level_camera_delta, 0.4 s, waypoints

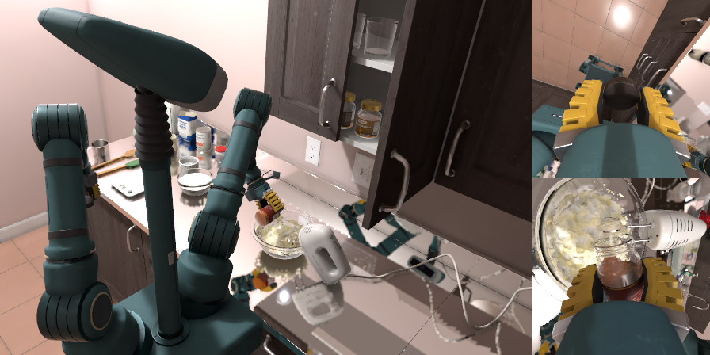R 67 868 1243, 55 69 -47, 46 -72 -52, 51. L -505 746 1089, 0 100 1, 49 0 87, 44. Camera 1020, 2 51 86, 100 -5 0

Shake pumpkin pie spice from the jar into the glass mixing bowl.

R504509505483500516490 L500500500500500500490
